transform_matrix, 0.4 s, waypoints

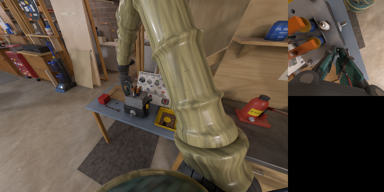R 747 -266 215, 1 1 -100, 10 99 1, 12. Base. Head -32 38. Camera 123 -46 682, 67 -42 -62, -53 -85 0
matrix: -0.995 0.101 0.011 0.747 0.101 0.995 0.007 -0.266 -0.010 0.008 -1.000 0.215; gripper: 0.012
base: 0.000 0.000 0.000
head: -0.560 0.663

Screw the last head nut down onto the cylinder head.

matrix: -0.948 0.318 0.007 0.746 0.318 0.948 0.004 -0.270 -0.006 0.006 -1.000 0.215; gripper: 0.007
head: -0.557 0.662
